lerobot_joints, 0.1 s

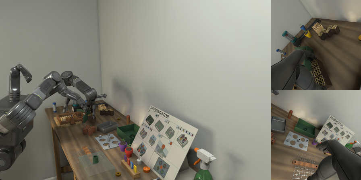R joints 132 45 -81 114 -88 94 -115, 438 -139 264, 0 0 -100, 99 10 0, 96, tips 15 -12 123, 21 106 124, 4 106 125, -13 107 122, -28 104 102. L joints 129 32 -122 95 97 -107 151, 499 269 82, 0 0 -100, 15 -99 0, 84, tips 15 3 124, 24 -96 125, 6 -97 125, -9 -40 59, -21 -40 54. Torso joints 194. Base. Camera 689 -1455 713, 8 97 -25, 100 -8 -1
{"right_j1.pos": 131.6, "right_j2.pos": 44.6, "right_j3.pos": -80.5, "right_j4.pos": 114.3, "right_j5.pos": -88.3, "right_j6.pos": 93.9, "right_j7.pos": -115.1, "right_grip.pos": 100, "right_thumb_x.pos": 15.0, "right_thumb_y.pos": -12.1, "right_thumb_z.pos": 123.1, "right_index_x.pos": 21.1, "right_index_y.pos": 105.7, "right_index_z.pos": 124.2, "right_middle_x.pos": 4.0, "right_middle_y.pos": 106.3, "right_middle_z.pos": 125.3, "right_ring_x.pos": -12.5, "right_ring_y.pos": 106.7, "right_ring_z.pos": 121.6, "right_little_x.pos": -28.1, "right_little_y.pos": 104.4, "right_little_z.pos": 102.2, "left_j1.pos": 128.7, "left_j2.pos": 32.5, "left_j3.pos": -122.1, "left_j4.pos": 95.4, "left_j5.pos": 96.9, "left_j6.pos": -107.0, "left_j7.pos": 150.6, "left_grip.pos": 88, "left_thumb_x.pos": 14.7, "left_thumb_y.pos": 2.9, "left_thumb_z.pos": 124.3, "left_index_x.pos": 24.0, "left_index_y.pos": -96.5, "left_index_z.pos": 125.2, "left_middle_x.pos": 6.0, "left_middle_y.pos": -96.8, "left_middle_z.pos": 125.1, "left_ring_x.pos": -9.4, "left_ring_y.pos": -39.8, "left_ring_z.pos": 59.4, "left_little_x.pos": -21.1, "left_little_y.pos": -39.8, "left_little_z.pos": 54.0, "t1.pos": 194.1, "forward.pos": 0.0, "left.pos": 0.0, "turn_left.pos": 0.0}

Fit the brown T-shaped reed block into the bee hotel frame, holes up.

{"right_j1.pos": 131.6, "right_j2.pos": 44.6, "right_j3.pos": -80.5, "right_j4.pos": 114.3, "right_j5.pos": -88.3, "right_j6.pos": 93.9, "right_j7.pos": -115.0, "right_grip.pos": 100, "right_thumb_x.pos": 14.9, "right_thumb_y.pos": -12.0, "right_thumb_z.pos": 123.1, "right_index_x.pos": 21.1, "right_index_y.pos": 105.6, "right_index_z.pos": 124.3, "right_middle_x.pos": 3.9, "right_middle_y.pos": 106.3, "right_middle_z.pos": 125.3, "right_ring_x.pos": -12.6, "right_ring_y.pos": 106.7, "right_ring_z.pos": 121.6, "right_little_x.pos": -28.2, "right_little_y.pos": 104.3, "right_little_z.pos": 102.2, "left_j1.pos": 135.3, "left_j2.pos": 38.7, "left_j3.pos": -121.2, "left_j4.pos": 105.5, "left_j5.pos": 90.7, "left_j6.pos": -104.9, "left_j7.pos": 136.1, "left_grip.pos": 72, "left_thumb_x.pos": 15.0, "left_thumb_y.pos": -10.1, "left_thumb_z.pos": 125.5, "left_index_x.pos": 23.0, "left_index_y.pos": -89.2, "left_index_z.pos": 126.0, "left_middle_x.pos": 6.0, "left_middle_y.pos": -91.2, "left_middle_z.pos": 125.2, "left_ring_x.pos": -9.5, "left_ring_y.pos": -40.9, "left_ring_z.pos": 57.1, "left_little_x.pos": -21.0, "left_little_y.pos": -40.7, "left_little_z.pos": 52.5, "t1.pos": 194.4, "forward.pos": -0.1, "left.pos": 0.0, "turn_left.pos": 0.0}
